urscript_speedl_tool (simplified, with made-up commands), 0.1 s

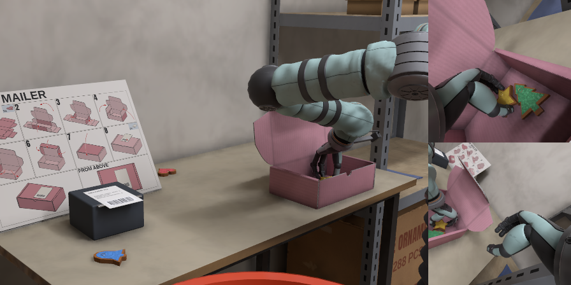R 434 241 1513, -22 98 0, -90 -20 38, 29, tips 13 18 104, 18 60 105, 3 60 105. L 300 450 1409, 0 100 0, 52 0 -86, 35, tips 13 -13 104, 18 -59 105, 3 -61 105. Base. Camera 471, 0 25 97, 100 -1 0

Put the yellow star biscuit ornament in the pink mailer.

right: speedl(in_tool([0.000, 0.000, 0.000, 0.00, 0.00, 0.00]), a=5)
right: rq_move(163)
right: set_thumb([0.000, 0.000, 0.000])
right: set_index([0.000, 0.000, 0.000])
right: set_middle([0.000, 0.000, 0.000])
left: speedl(in_tool([-0.002, -0.001, 0.022, 0.00, 0.00, 0.00]), a=5)
left: rq_move(192)
left: set_thumb([-0.008, 0.015, 0.007])
left: set_index([0.000, 0.000, 0.000])
left: set_middle([0.000, 0.000, 0.000])
set_base([0.000, 0.000, 0.00])
